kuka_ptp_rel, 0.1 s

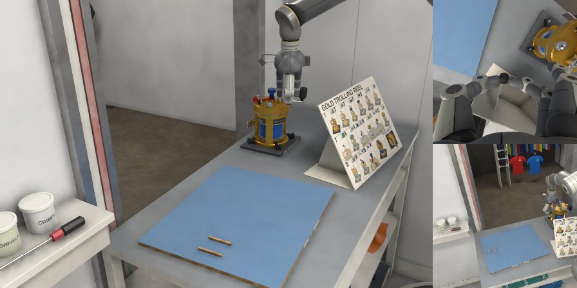R joints -30 40 -36 86 5 73 32, 669 58 1053, 0 0 -100, 43 -90 0, 14, tips 0 -21 158, 30 95 176, 0 16 160, -30 95 176. Torso joints 819. Base. Camera 98 1320 1522, 52 -75 -41, -83 -56 -4

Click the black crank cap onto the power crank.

PTP_REL {A1 3.13, A2 1.66, A3 0.08, A4 -4.25, A5 -0.87, A6 3.27, A7 -1.81}
GRIP(0.0)
